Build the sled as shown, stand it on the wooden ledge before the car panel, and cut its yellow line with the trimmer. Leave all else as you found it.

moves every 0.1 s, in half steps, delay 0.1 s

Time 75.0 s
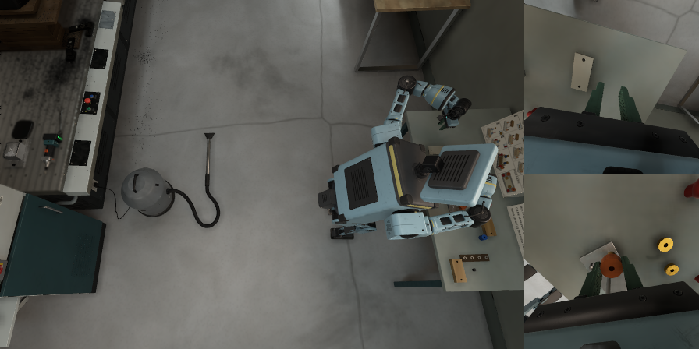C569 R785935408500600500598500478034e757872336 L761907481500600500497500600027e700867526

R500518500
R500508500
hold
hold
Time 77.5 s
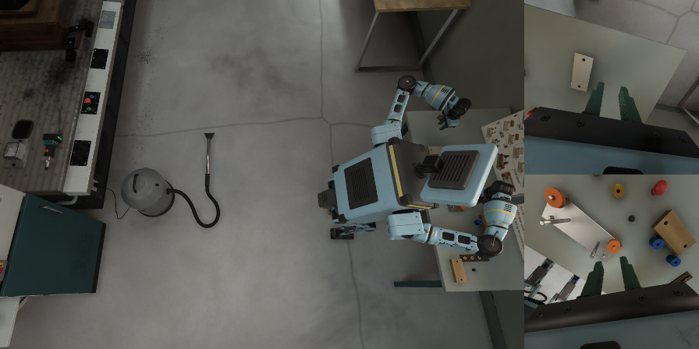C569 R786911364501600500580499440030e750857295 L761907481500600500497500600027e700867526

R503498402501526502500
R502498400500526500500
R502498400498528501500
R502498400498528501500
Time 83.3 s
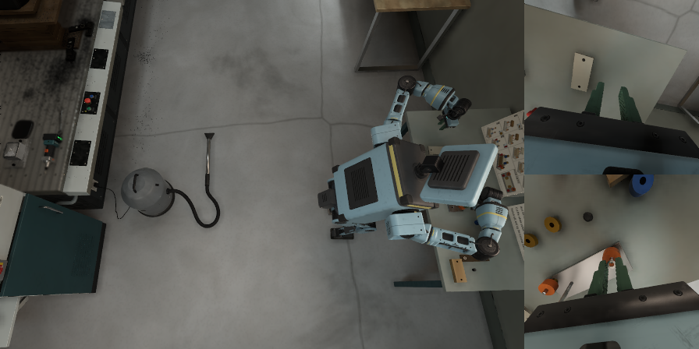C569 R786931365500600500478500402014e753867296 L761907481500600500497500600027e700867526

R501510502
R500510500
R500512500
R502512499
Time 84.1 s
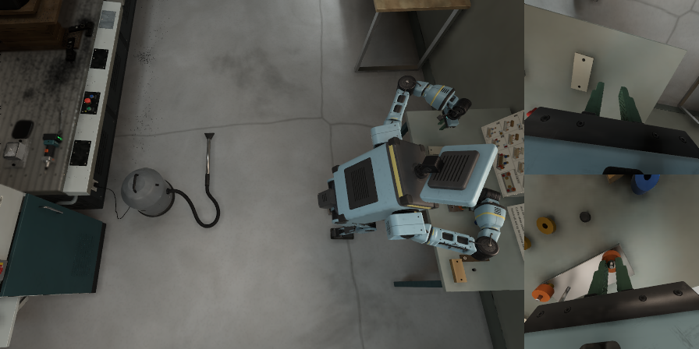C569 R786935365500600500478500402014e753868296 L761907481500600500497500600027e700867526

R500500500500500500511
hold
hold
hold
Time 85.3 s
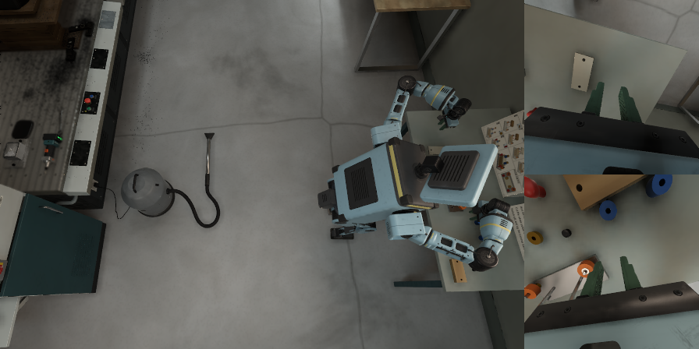C569 R789928346500600501485501401030e747865284 L761907481500600500497500600027e700867526

R516508401498490501500e464510443
R515508399498490501500e464512448
R515506399500490500500e463508452
R515506399500490500500
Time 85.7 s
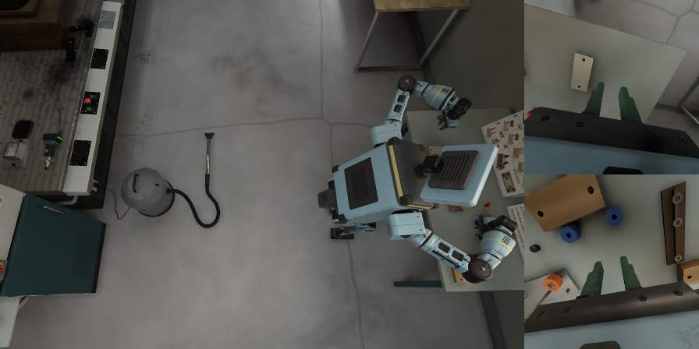C569 R792930324500600500492500400030e739867271 L761907481500600500497500600027e700867526

R516504401499490498500
R514508401498490501500
R514514408498492501500
R513526421500494500500e482510482
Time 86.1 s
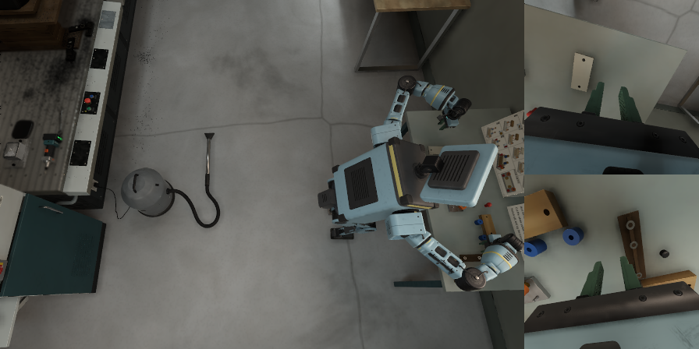C569 R795931302499600500500500400030e731870262 L761907481500600500497500600027e700867526

R508526445499494498500
R503514475
R500504496
hold
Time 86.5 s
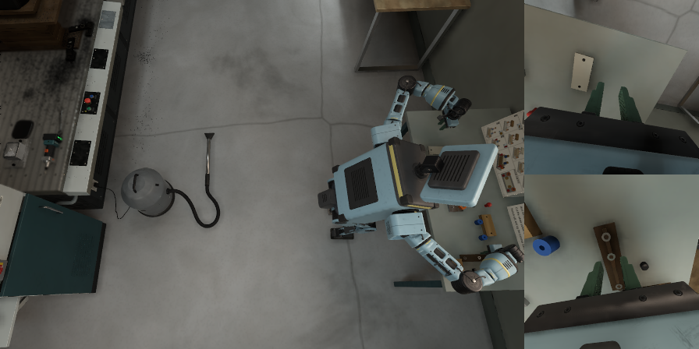C569 R797936292500600500504500400030e727872259 L761907481500600500497500600027e700867526

hold
hold
R500522500
R498542501
R498540501
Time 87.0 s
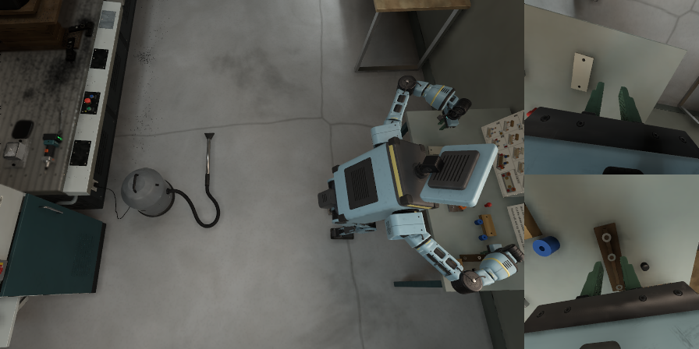C569 R797937292500600500503500400030e727873259 L761907481500600500497500600027e700867526

R500524500
R500510500
hold
R500500500
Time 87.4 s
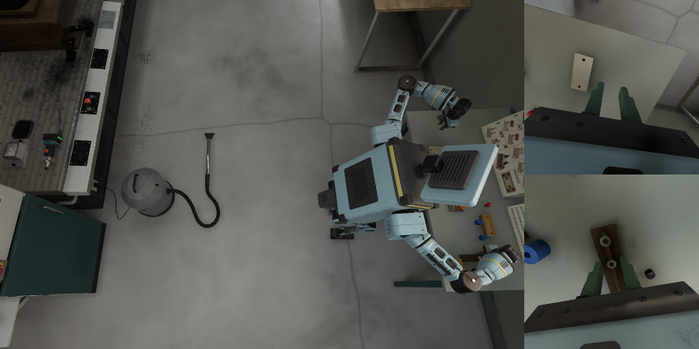C569 R796943292500600500503500400030e728875259 L761907481500600500497500600027e700867526

R500500500501502502470
hold
R500500500500500500500
hold
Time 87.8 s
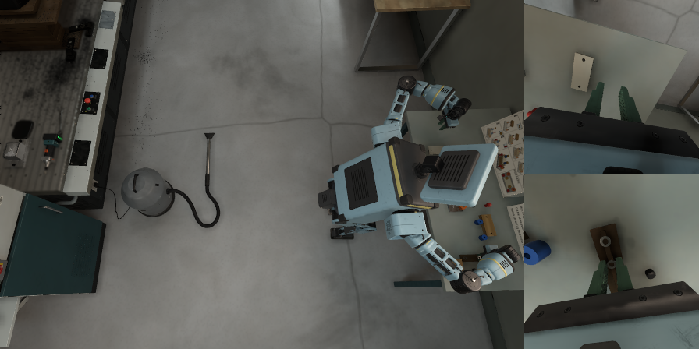C569 R796943292500600500503500400015e728875259 L761907481500600500497500600027e700867526

hold
hold
R500486500
R500464500
R498450520500498500500
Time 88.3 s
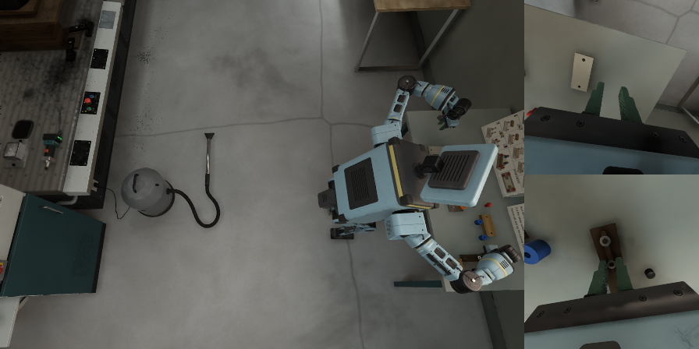C569 R796942292500600500503500400015e728875259 L761907481500600500497500600027e700867526

R495450556500496500500e514472514
R492458585498494501500
R489466600498494501500
R488472602500492500500
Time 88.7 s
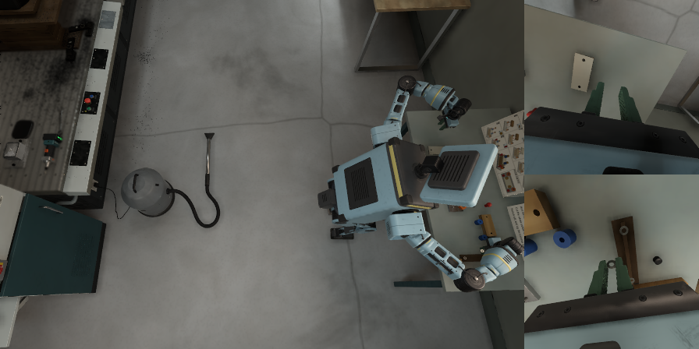C569 R795932303500600499505499400015e731870262 L761907481500600500497500600027e700867526

R490474601502492499500e538480545
R489474604503494501500e537478548
R489472604501494502500e540482555
R489474604500492500500e540482561
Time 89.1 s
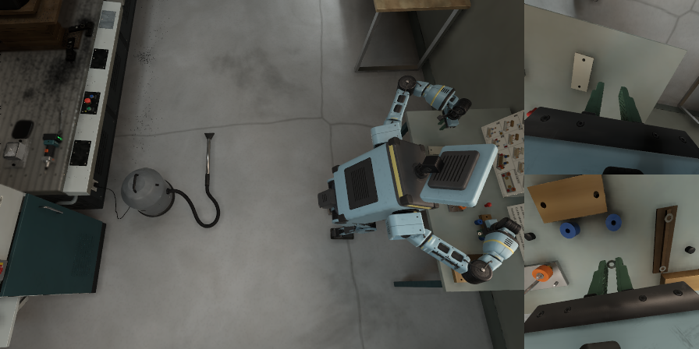C569 R793926326500600500511500401015e739866271 L761907481500600500497500600027e700867526

R489474604500492500500e537482565
R488472602500492500500e534482566
R490472601500494500500e531482571
R490472603502494499500e529482577
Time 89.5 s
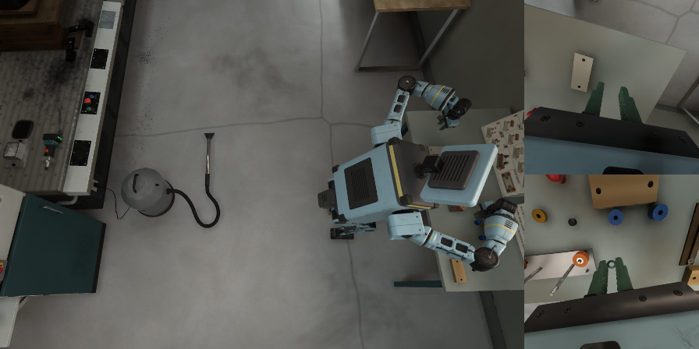C569 R791920349500600499517499401015e747862285 L761907481500600500497500600027e700867526

R489474604502492499500e526486580
R488474602500492500500e521484584
R489474604500494500500e517486588
R489474604502494499500e512484592
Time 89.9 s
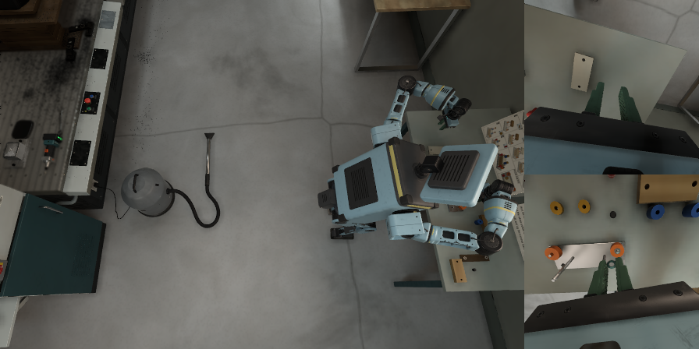C569 R789914372500600499522499402015e753858303 L761907481500600500497500600027e700867526

R489478604502492499500
R489492600500492500500
R489518595500492500500
R492542577502494499500
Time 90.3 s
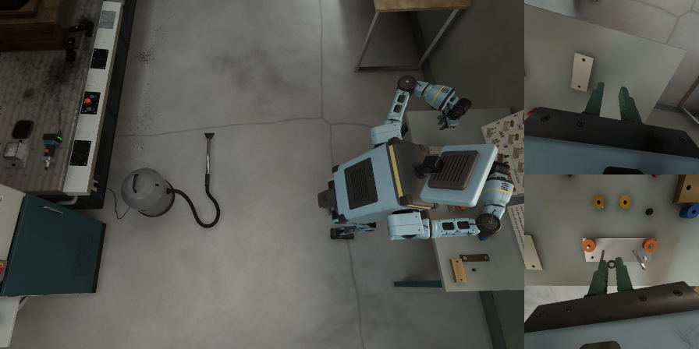C569 R786910395500600499527499404015e755856324 L761907481500600500497500600027e700867526

R495560552
R498570527e503530523
R499576513
R500560504
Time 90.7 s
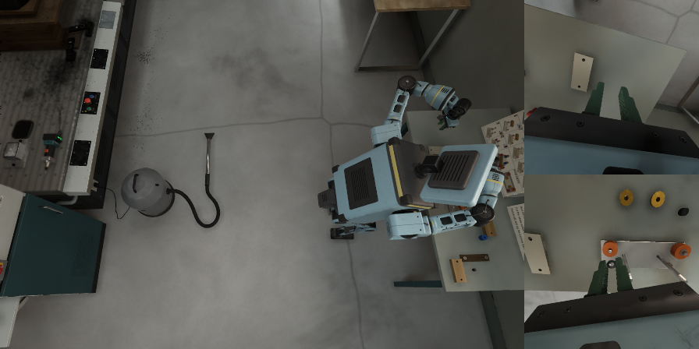C569 R785922407500600500529500404015e756863336 L761907481500600500497500600027e700867526

R498530501
hold
hold
hold
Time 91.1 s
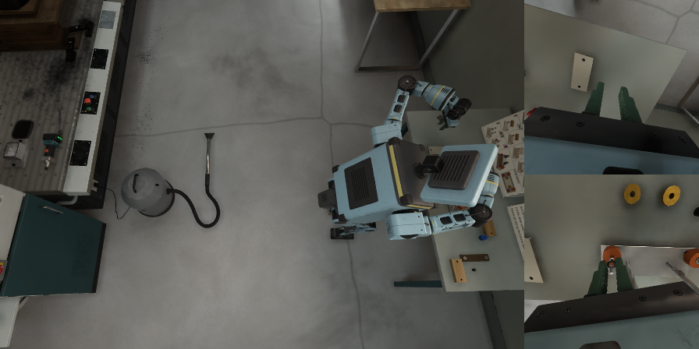C569 R785930408500600500530500404015e757867336 L761907481500600500497500600027e700867526

R504508498
R504516500
R503516501
R500512500
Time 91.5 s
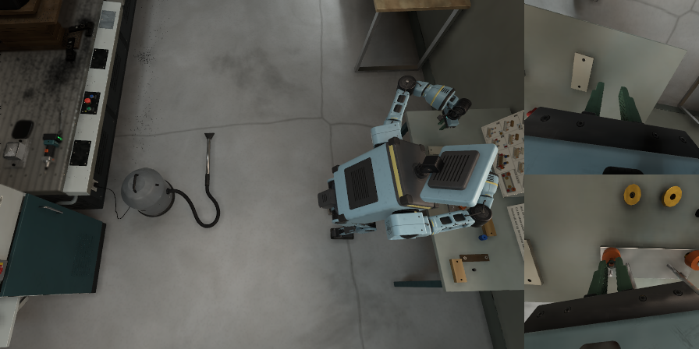C569 R785932408500600500529500404015e757868336 L761907481500600500497500600027e700867526

R500510500
R500510500
R500512500
R502516499
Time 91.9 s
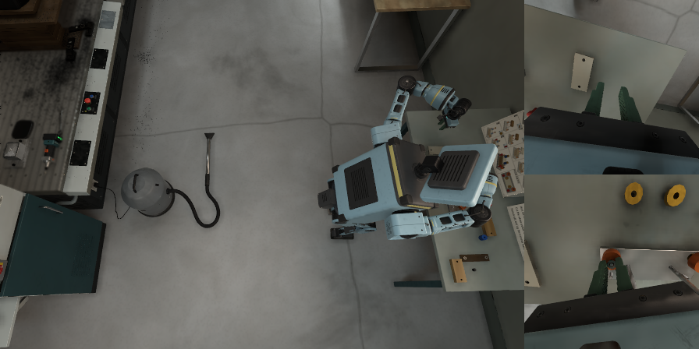C569 R785933408500600500530500404015e757869336 L761907481500600500497500600027e700867526

R502512499
hold
hold
R502500499498500501510
hold
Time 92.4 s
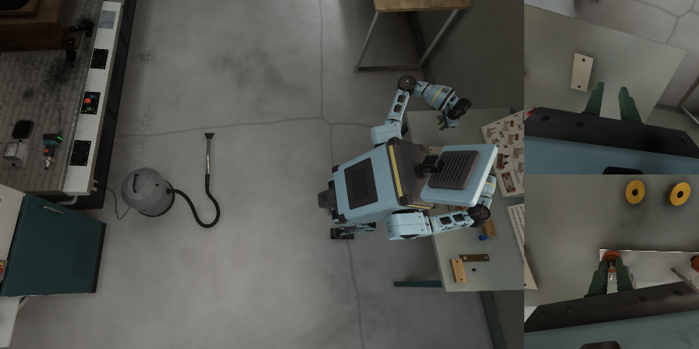C569 R785935408500600500530500404015e757871336 L761907481500600500497500600027e700867526

hold
hold
R500496500
R500478500
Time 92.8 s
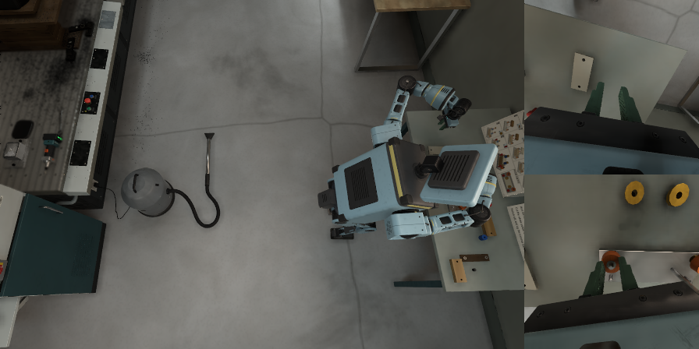C569 R785935408499600499530500404025e757871337 L761907481500600500497500600027e700867526

R503460497
R516464472e500476474
R530482442500500500505e504484451
R541498427e504496442
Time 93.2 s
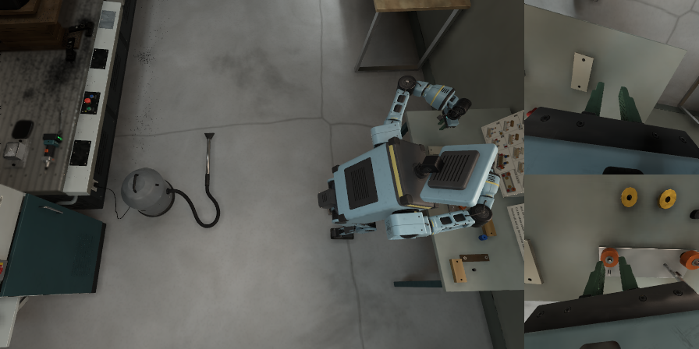C569 R787929405500600499530500405025e757867335 L761907482500600500497500600027e700867526

R542508422500500500500e504504442
R544510422e503508443
R544514422e500508448
R545512419
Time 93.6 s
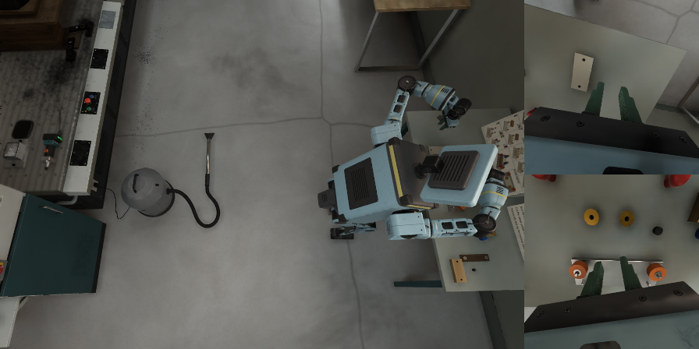C569 R796930388500600500530500404030e758867322 L761907481500600500497500600027e700867526

R544512422
R536526434
R529532449
R516524472
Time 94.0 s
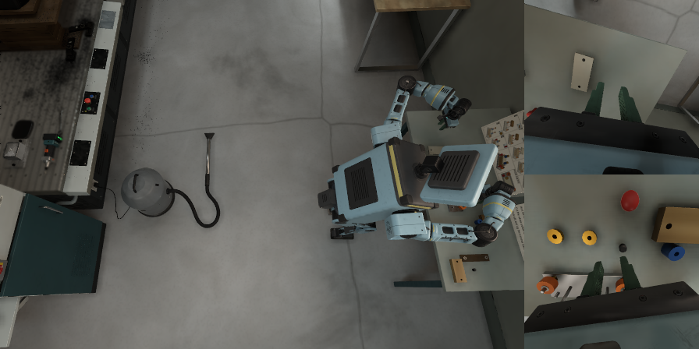C569 R805934372500600500530500404030e757870312 L761907481500600500497500600027e700867526

R505508491
hold
hold
R501524497
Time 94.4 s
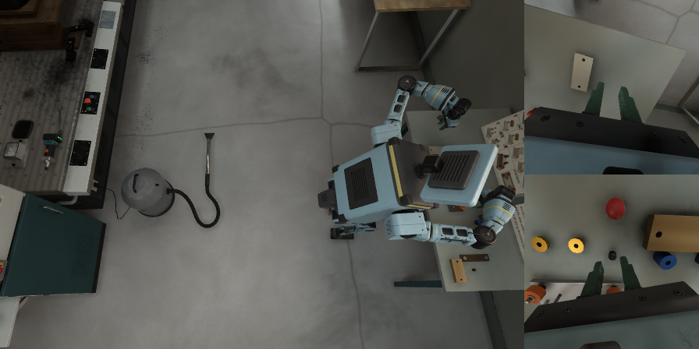C569 R807937368500600499530499404030e757872310 L761907481500600500497500600027e700867526

R501546497e500518500
R501544497
R502528499
R500514500
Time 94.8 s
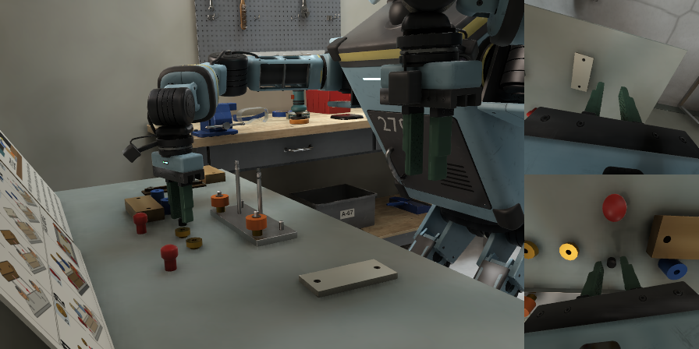C512 R457571475500600501434499575030e479502547 L546534389500600500544500410027e620494373

hold
hold
R500500500498500500470
hold
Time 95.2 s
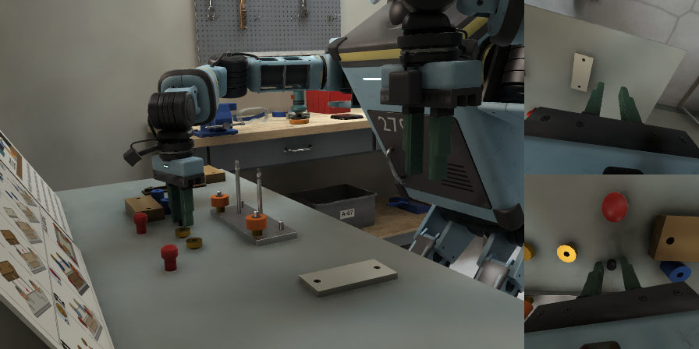C512 R457573475500600501434500575029e479503547 L546534389500600500544500410027e620494373

hold
hold
R500496500
R500476500
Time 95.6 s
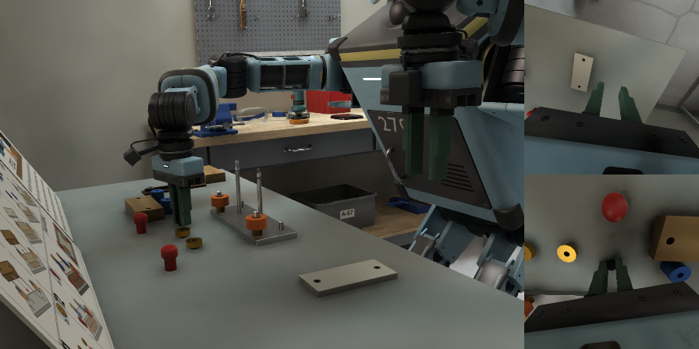C512 R457573475500600500434500575015e479503547 L546534389500600500544500410027e620494373

R504454496
R525448481
R549456464e509474472
R566466450e515472464
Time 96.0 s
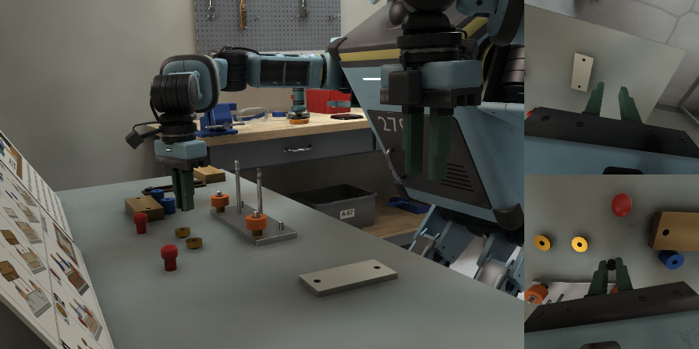C512 R461563472500600500434500575015e480500547 L546534390500600500544500410027e620494373

R572476448
R572476446
R572480448
R572476446
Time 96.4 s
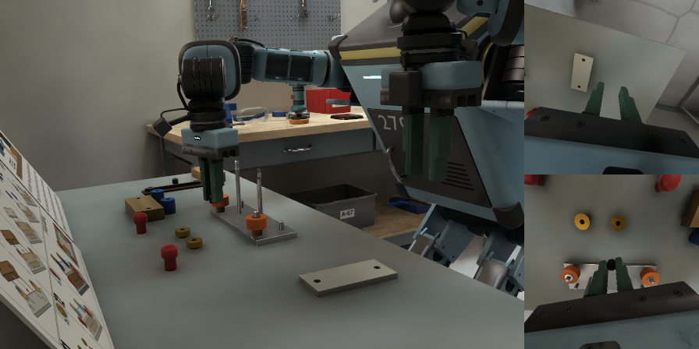C512 R476558460500600500434500575015e483495538 L546534389500600500544500410027e620493373

R572480446e528482449
R566492452e530488451
R555502460500500502500
R531502475
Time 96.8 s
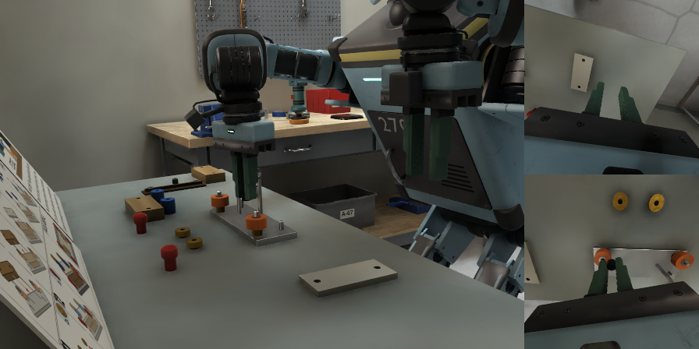C512 R491554449500600500434500575015e489493527 L546534389500600500544500410027e620494373

R510504492
hold
hold
R498510500
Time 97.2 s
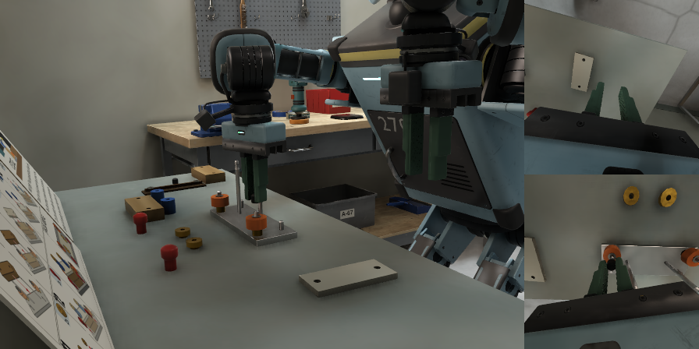C512 R494555447499600500434500575015e491493524 L546534389500600500544500410027e620494373

R498518500
R498518500
R500512500
R500508500
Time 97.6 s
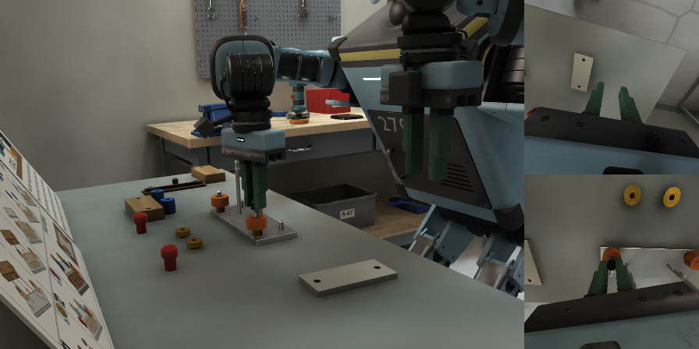C512 R494558447499600500434500575015e491495524 L546534389500600500544500410027e620494373

R500508500
R500510500
R500512500
R500512500
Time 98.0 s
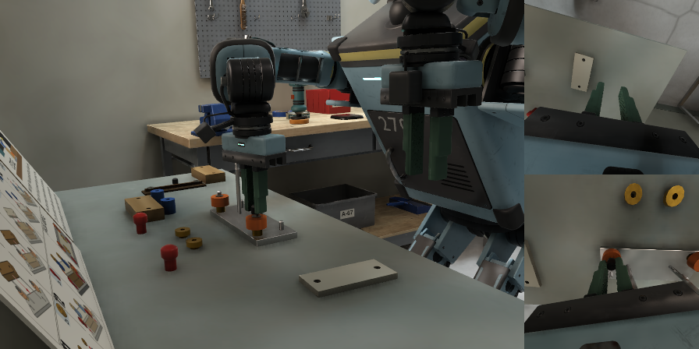C512 R494560447499600500434500575015e491496524 L546534389500600500544500410027e620494373

R500512500
R500514500
R500518500
R498518500
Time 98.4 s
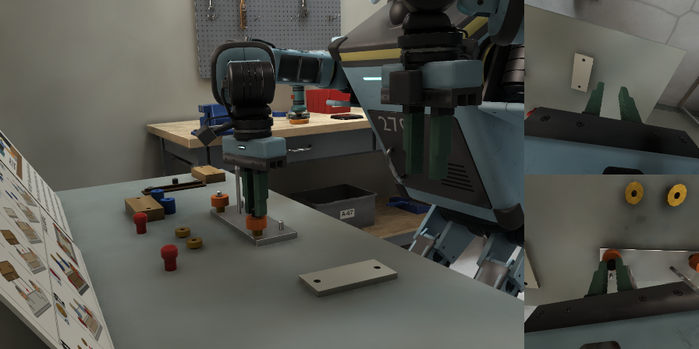C512 R494561447499600499434500575015e490496523 L546534390500600500544500410027e620494373

hold
hold
R498512500
R500508500
R500502500
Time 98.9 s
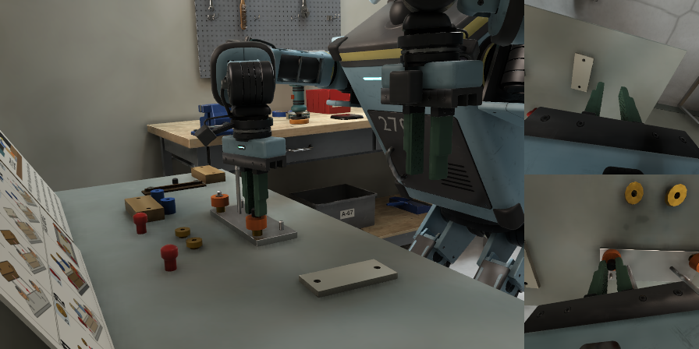C512 R494561447499600499434500575015e490497524 L546534390500600500544500410027e620494373

R500498500
R500496500
hold
hold
R500496500500500500510
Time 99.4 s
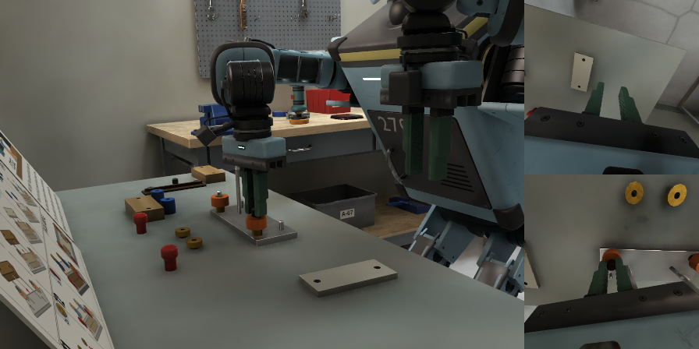C512 R494561447499600500434500575015e490497524 L546534389500600500544500410027e620494373

hold
hold
hold
R500490500
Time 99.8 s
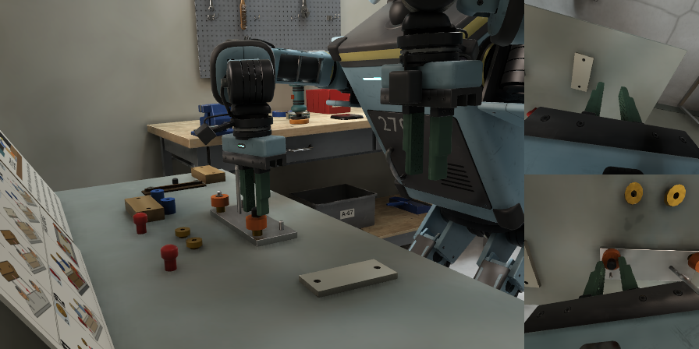C512 R494560447499600500434500575025e490496524 L546534389500600500544500410027e620494373

R500472500
R500444500e502466504
R500418502e506454506
R496404510500500500505e503448516
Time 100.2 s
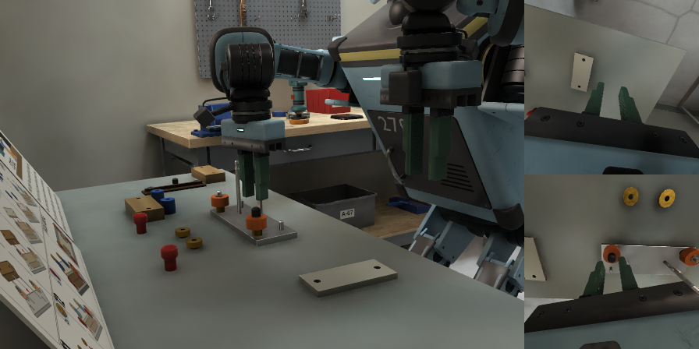C512 R494551447499600500434500575025e491493524 L546534389500600500544500410027e620494373

R487406526e497450526
R476424547
R468452569500504498500
R461480583500508498500
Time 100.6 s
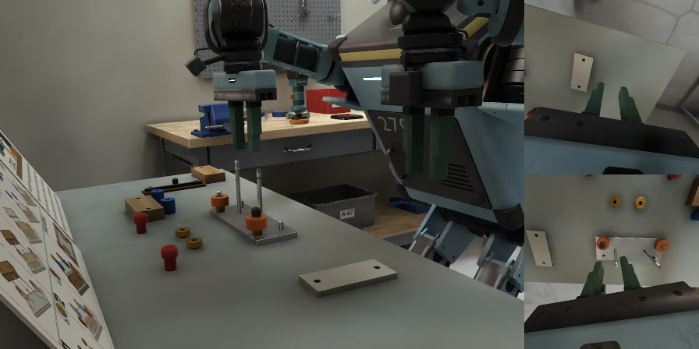C512 R490533454499600499434500575030e490482530 L546534389500600500544500410027e620494373

R457504589502508500500e467496587
R457518589502506500500e471502587
R457522589500504500500e473512589
R457526591500506500500e479512587
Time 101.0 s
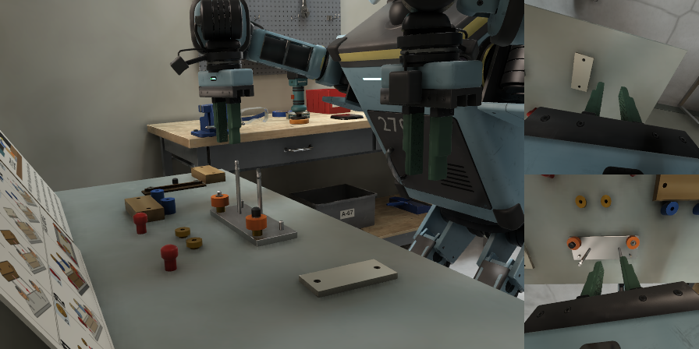C512 R481534474499600499438500579030e482481549 L546534389500600500544500410027e620494373

R457526591502506500500
R457524589502506500500
R459524589500506498500
R459526589500506498500
